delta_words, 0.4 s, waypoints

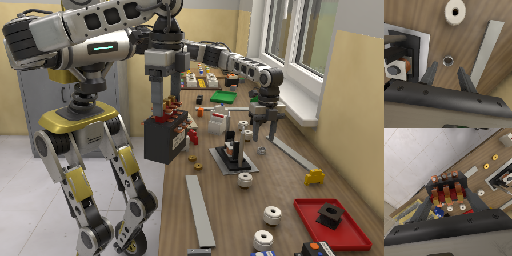R -48 214 638, 0 100 0, 35 0 94, 80. L 261 436 969, 0 100 0, 98 0 22, 49. Base. Camera 502, 1 39 92, 100 -3 0

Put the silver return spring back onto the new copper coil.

R up 2 tipaway 0 close 10 L down 50 tipaway 0 B500500500
